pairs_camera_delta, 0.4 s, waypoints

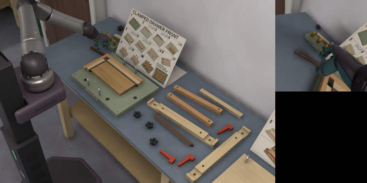R -217 -265 2206, 1 70 71, 64 -55 54, 33, tips 15 20 125, 24 68 125, 6 68 125, -10 41 66, -21 39 60. Base. Camera 1440, 0 -70 -71

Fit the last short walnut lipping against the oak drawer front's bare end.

position x=-3 y=+0 z=+16 rotation rx=-0.2 ry=-0.5 rz=-0.1 grip=-5 thumb thumb_x=+0 thumb_y=+5 thumb_z=+0 index index_x=+0 index_y=+0 index_z=+0 middle middle_x=+0 middle_y=+1 middle_z=+0 ring ring_x=+0 ring_y=-1 ring_z=+0 little little_x=+0 little_y=+0 little_z=-1 | base forward=+0 left=+0 turn_left=+0.0
